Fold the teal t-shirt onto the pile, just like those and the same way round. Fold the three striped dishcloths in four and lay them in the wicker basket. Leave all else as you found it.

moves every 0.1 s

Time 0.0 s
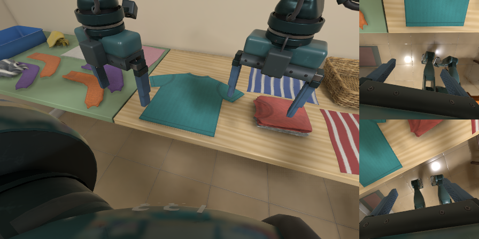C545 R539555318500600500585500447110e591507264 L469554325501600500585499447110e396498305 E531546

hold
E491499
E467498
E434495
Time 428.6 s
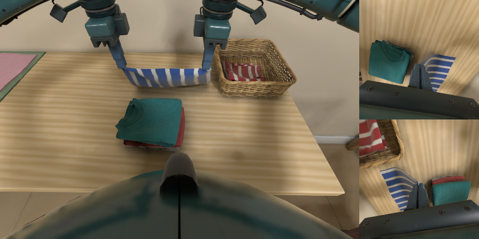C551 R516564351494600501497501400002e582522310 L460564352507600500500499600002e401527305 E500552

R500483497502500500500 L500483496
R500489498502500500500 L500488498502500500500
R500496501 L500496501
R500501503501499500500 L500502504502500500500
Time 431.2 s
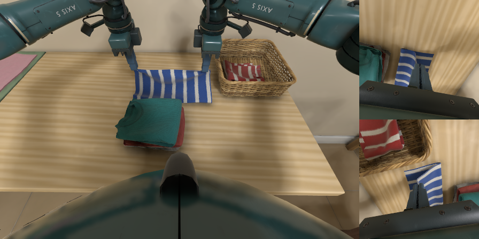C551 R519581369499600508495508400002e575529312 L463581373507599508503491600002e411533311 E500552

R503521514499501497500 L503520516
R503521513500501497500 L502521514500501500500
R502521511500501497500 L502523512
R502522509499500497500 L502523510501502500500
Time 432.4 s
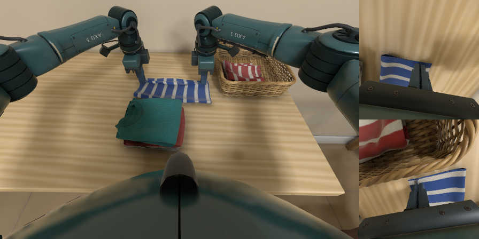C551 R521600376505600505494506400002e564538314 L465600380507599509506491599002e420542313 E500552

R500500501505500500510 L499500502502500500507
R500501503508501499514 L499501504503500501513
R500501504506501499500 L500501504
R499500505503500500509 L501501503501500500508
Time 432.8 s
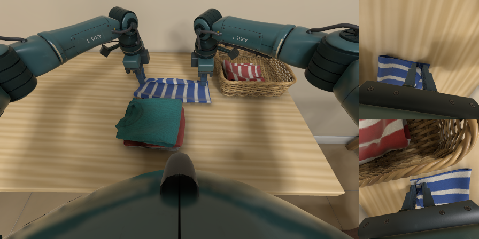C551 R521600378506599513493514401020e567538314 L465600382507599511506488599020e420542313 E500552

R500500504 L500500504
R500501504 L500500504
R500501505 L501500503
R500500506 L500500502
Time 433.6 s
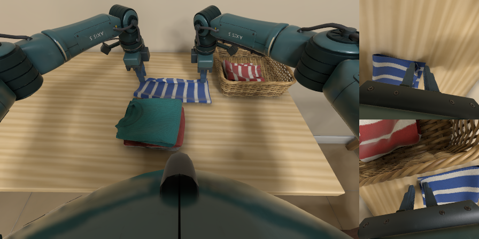C551 R520600383506599514494514401022e562538315 L465599385507599512506488599022e422542314 E500552

R500486507 L500487506
R500483505 L500483505
R500481503 L501481504
R500482502 L501482502
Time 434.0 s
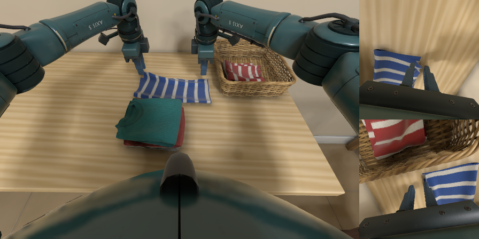C551 R521592385506599514494514401022e560535315 L465592387507599512506488599022e425538315 E500552

R500489501 L500489501
hold
hold
hold
R502497498500499500500 L499500499500502500500
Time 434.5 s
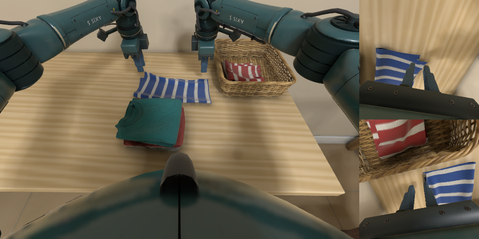C551 R521590385506599514494514401022e560533315 L465590387507599512506487599022e425537315 E500552

R504494495499497500500 L499499499500504500500
R506489493499495500500 L499498498500506501500
R507485491499494500503 L499496497501508501500
R509481488499493500500 L498496497501510501500
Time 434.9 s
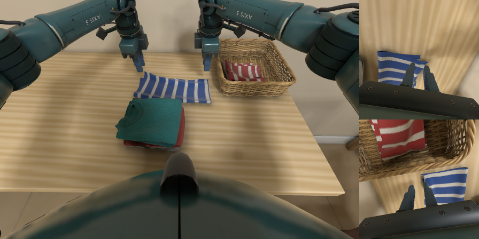C551 R523586382505599513500513401023e565531314 L464589386507599512514487598022e423537314 E500552

R510479486499491500504 L498496497501511501503
R512477484499490500500 L498496496501512501500
R512476484498489501500 L498495495501514502500
R513477483498489500500 L498495495501514502500
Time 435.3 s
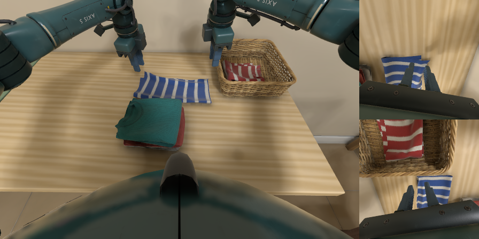C551 R527577376503599513514512402027e576526312 L464588384507599513532486594025e421536314 E500552

R512480483498489500503 L498496496501514501500
R511484484498489500500 L498497496501514501500
R511486485498489500500 L498498496501515502500
R511490484498489500500 L499498495501515502503
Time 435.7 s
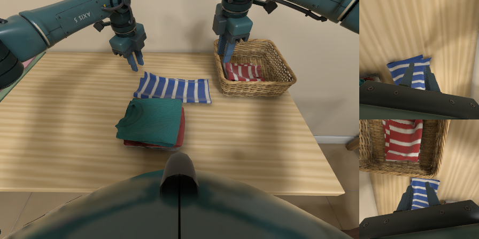C551 R532569369501599511530510405030e584523309 L463586383507599513552485584025e418535313 E500552

R511493484498489500500 L498498495501514501500
R511494485499489500500 L499499495501514501500
R510494486499489500500 L499500496501514502500
R510495486498489499500 L499500496501514502500
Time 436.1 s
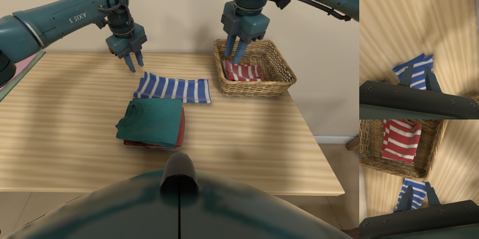C551 R537566362499600509546509411030e591523305 L462586381507599513568485571028e415535312 E500552

R510495485498489499503 L499500496501514502500
R510495485498489499500 L499500496501514501500
R510495486498489500500 L499501495501514501500
R509496486498489500500e512497492 L499502495501514502500
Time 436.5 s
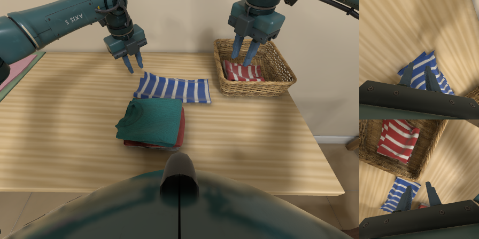C551 R541564356499600507560506420033e596522302 L462586379508599514582486555028e413535311 E500552

R510496486499489499500e512495491 L499503496501514502500
R510496486499488499500 L499502496501514502500
R509497486498488499500 L499503495501514502503
R509497487498489500500 L499503496501514502500
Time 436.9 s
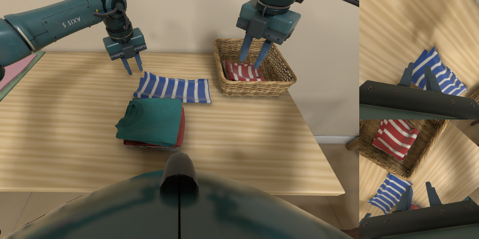C551 R545562350499600505573504431033e601521298 L462587377507599514592488537030e411535310 E500552

R508497487498489500500 L499505496500515502500
R508497487499489499500 L500505496500514502500
R508498487499489499503 L500505495501514502500
R509498488498489499500 L500505495501514502500
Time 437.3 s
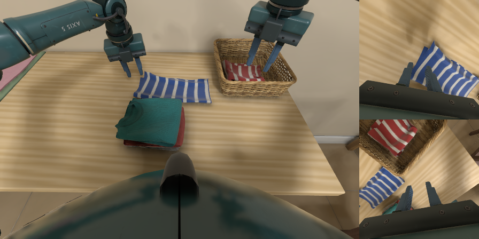C551 R549561344499600503583502444035e606521295 L461589375507599514598491516031e409536310 E500552

R508499488498489500500 L500506496501514501500
R507499489499490500500 L500506497501513501500
R506499490499491499500 L499506496501512502500
R505499492499492499500 L500505496500511502500
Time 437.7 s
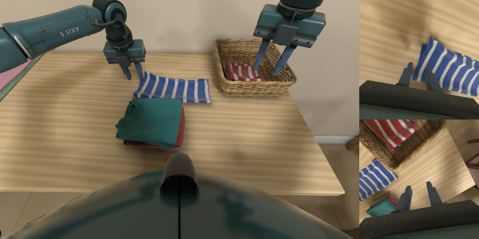C551 R552561340500600501590501457036e609522292 L461591373507599514600493497031e408537309 E500552

R504500493499493500500 L500505498500509501500
R503500495499495500500 L500504499500506501500
R502500496499497500500 L500502499500504501500
R501500498499498500500 L501501499
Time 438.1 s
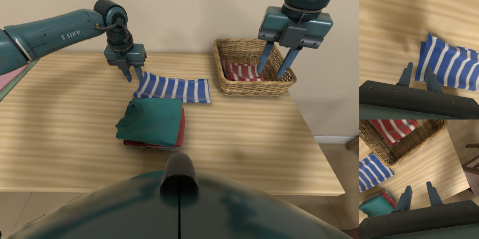C551 R553560337500600500593500464036e610522291 L461593372507599513599495487031e408538309 E500552

L501500500500501500500
L500500500
hold
L500501500
L502505501499500499500
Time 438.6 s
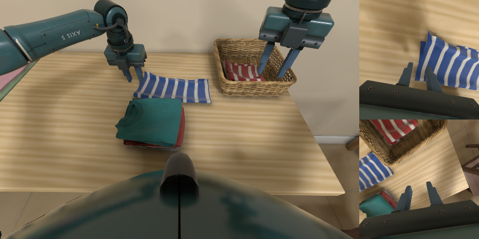C551 R553560337500600499594500465036e610522291 L461593372507599513599495486031e408538309 E500552

L504510501498500499500
L505512501497500500500
L505512501496500500500
L505512501496500499500
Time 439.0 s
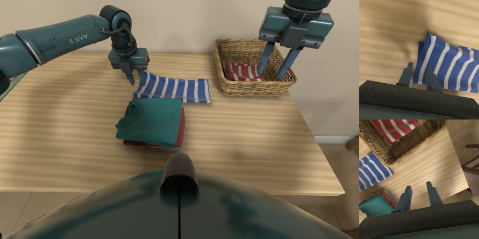C551 R553560337500600499594500465036e610522291 L463598373508599509599494486031e411540310 E500552

L505511501497500499500
L503507501
hold
hold
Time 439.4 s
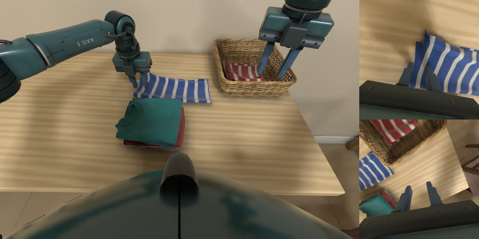C551 R553560337500600499594500465036e610522291 L465601373508599507599493486031e413542311 E500552

hold
L499501500
L500503500
L500506500
L500507500
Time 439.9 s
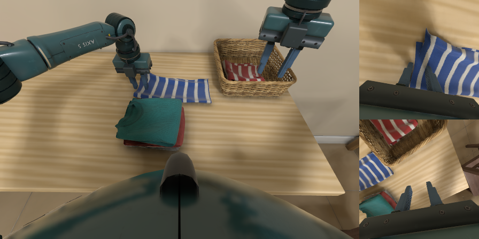C551 R553560337500600499594500465036e610522291 L464602373508599507599493486031e413542311 E500552

L500506500
hold
L500504500
hold
hold
L500503500
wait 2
L500503500500500500497
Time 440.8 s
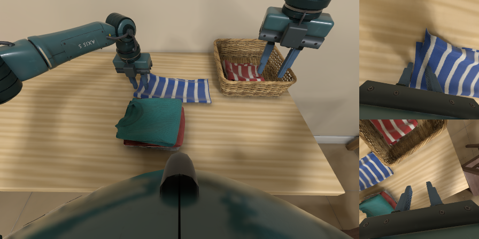C551 R553560337500600499594500465036e610522291 L464602373508599507599493486031e413542311 E500552

L501503500
L503503500500500499493
L505503499
L505503499500500499492
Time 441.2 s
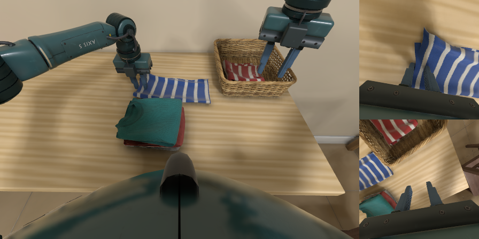C551 R553560337500600499594500465036e610522291 L465602373508599507599493487024e414542311 E500552

L506503499
L503502499499500500497
L503503499
L503503499500500500496
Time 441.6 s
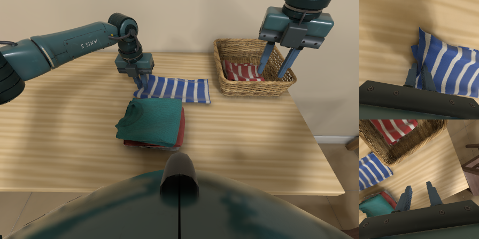C551 R553560337500600499594500465036e610522291 L466602373508599506599493487013e415542312 E500552

L504503499
L503503499500500500497
L503503499
L502503499
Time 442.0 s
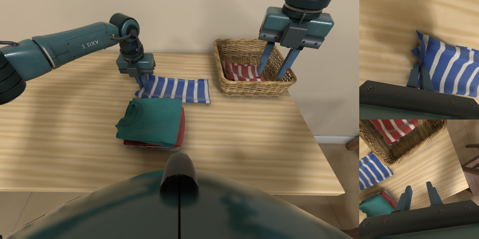C551 R553560337500600499594500465036e610522291 L467602373509599507599492487006e415542312 E500552

L502503499
hold
L501503500499500500490
hold
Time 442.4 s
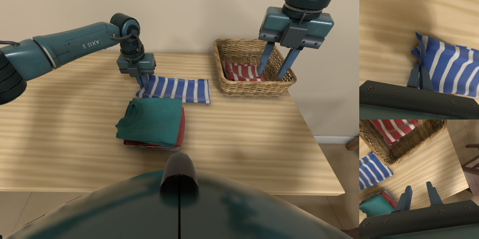C551 R553560337500600499594500465036e610522291 L468602373509599507599492487005e415542312 E500552

hold
hold
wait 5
L501497500
L502492500501500501500
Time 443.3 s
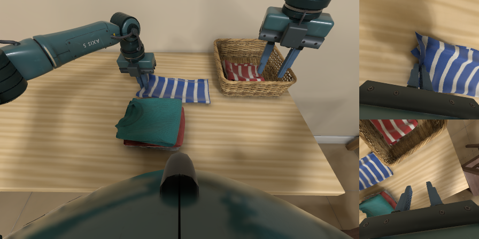C551 R553560337500600499594500465036e610522291 L468601373509599506599492487005e416542312 E500552

L503484500502500502500
L504478499
L508475499502500501500
L513474499502499502500
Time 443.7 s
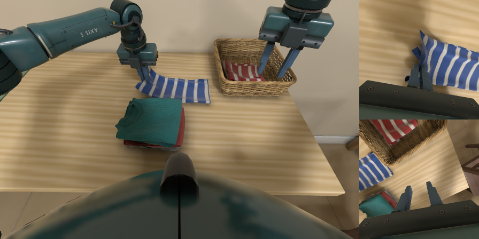C551 R553560337500600499594500465036e610522291 L471592372507599509599495486005e416538312 E500552

L516474498502499502500
L518476498501500502500
L521479498502500502500
L524481498
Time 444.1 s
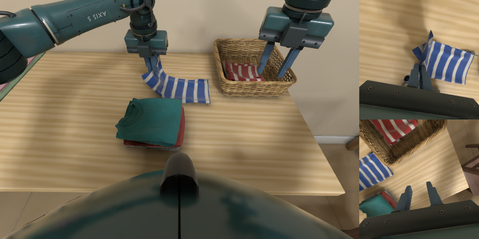C551 R553560337500600499594500465036e610522291 L479582371504599512599498487005e421533314 E500552

L525484497502500502500
L527487497502500502500
L528491497502500502500
L527494497502499501500
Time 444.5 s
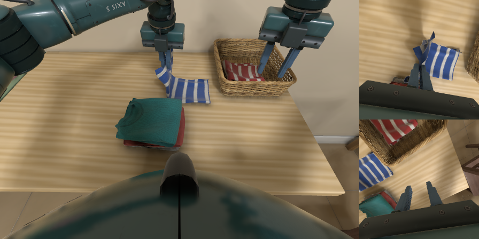C551 R553560337500600499594500465036e610522291 L490577370501599514599501487005e430529316 E500552

L517497498
hold
hold
hold
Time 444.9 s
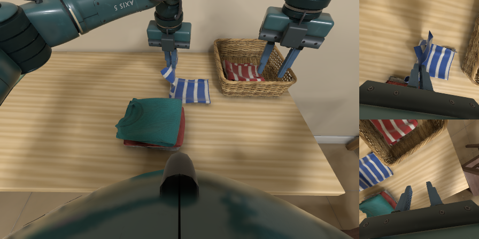C551 R553560337500600499594500465036e610522291 L493577370501599515599501488005e433529316 E500552

hold
hold
hold
hold
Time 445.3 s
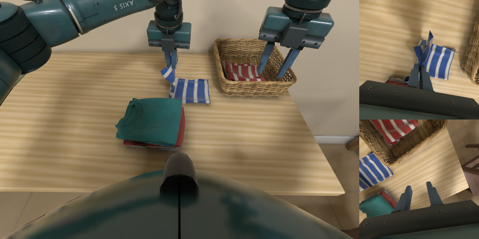C551 R553560337500600499594500465036e610522291 L493577369501599515599501488005e433529316 E500552

hold
L512501499501500501500
L524502498501500502500
L530504497502500502500
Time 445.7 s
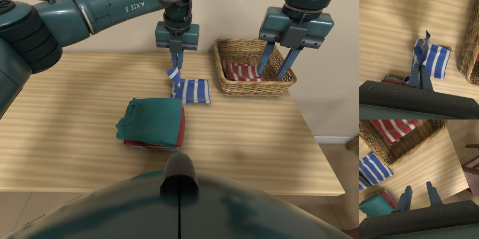C551 R553560337500600499594500465036e610522291 L500577369500599516599502488005e438528316 E500552

L528507497502500502500
L526512497502500502500
L525515497502500502500
L522518498503499501500
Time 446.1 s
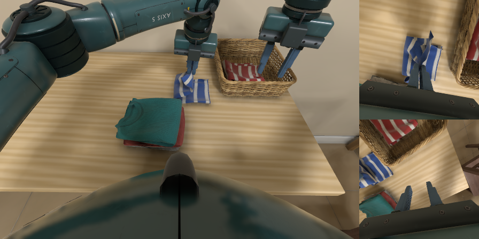C551 R553560337500600499594500465036e610522291 L511583367497598519599505488005e449530316 E500552

L519520498503499501500
L516523498502500502500
L513524499502500502500
L509525499
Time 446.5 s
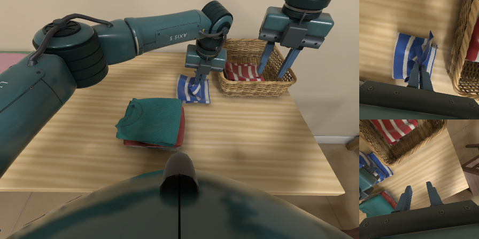C551 R553560337500600499594500465036e610522291 L517592367495597522599508489005e456534315 E500552

L506523500502500501500
L503519500
L502513500501500501500
hold
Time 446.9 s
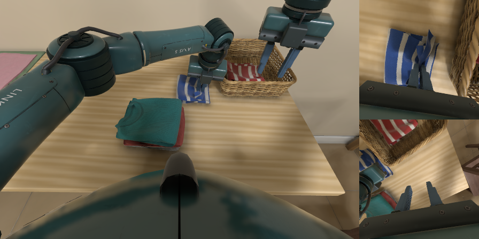C551 R553560337500600499594500465036e610522291 L518600367494597523599509489005e459538314 E500552

L500502499
hold
hold
L501500501505500498510
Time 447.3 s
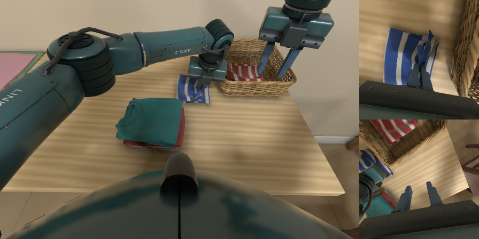C551 R553560337500600499594500465036e610522291 L518600367494597524599509489005e459539314 E500552

L503500501509500495514
L504499499
L504499499502500498509
L505499499
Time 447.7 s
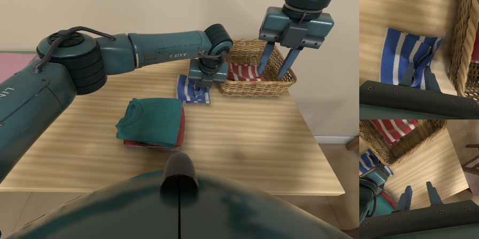C551 R553560337500600499594500465036e610522291 L520599366499595531599505489026e455538315 E500552

L504499499
L505499498
L507500498
L508500498
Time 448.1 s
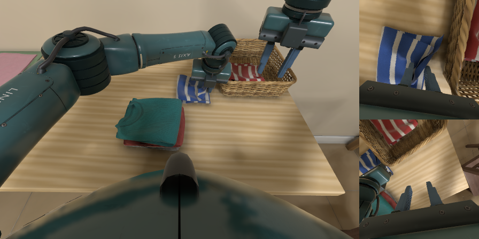C551 R553560337500600499594500465036e610522291 L523599365499595531599505489026e456538314 E500552

L508500498
L507500498
L507501498
L507501498
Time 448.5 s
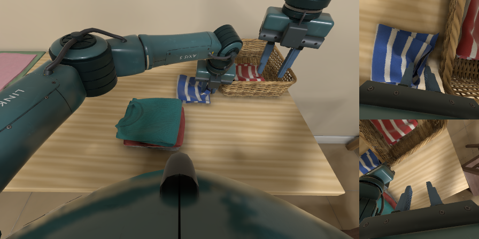C551 R553560337500600499594500465036e610522291 L526599365499595531599505489026e460539314 E500552

L508499499
L508496498
L508492498
L507486499
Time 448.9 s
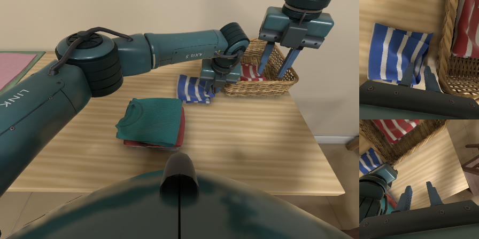C551 R553560337500600499594500465036e610522291 L529597364499595531599505489026e463538313 E500552

L505482499
L503481499
L502482499
L501489500
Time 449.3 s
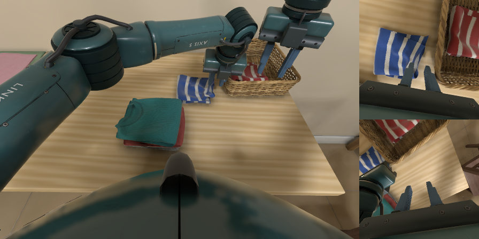C551 R553560337500600499594500465036e610522291 L530589364499595531599505489026e464534313 E500552

hold
hold
hold
L495503509500502498491
L490506518499503495483
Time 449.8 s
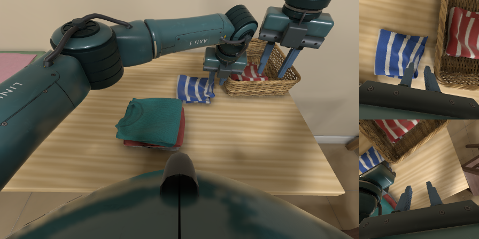C551 R553560337500600499594500465036e610522291 L530590365500595531599504488022e463534313 E500552

L487511521499503492500
L490514517499503490495
L493517510499502493500
L496516503
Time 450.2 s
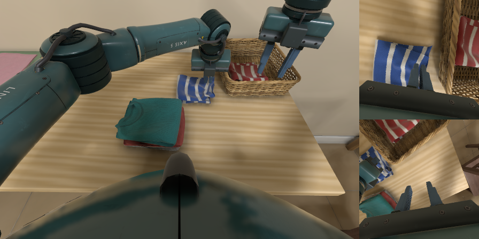C551 R553560337500600499594500465036e610522291 L525595372512595529598492484005e456538314 E500552

L499513495
L500508490
L500505488
L499502487
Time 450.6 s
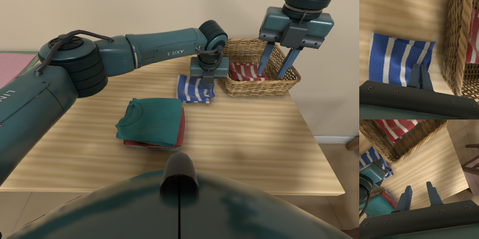C551 R553560337500600499594500465036e610522291 L525599369512595529598492484005e454540315 E500552

L499501486
L500501486
L500501487
L501501487
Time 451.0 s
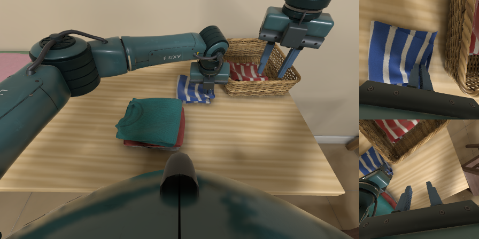C551 R553560337500600499594500465036e610522291 L525600363512595529598492484005e450540315 E500552

L501501486
L500501486
L500500487501500500500
L500500486
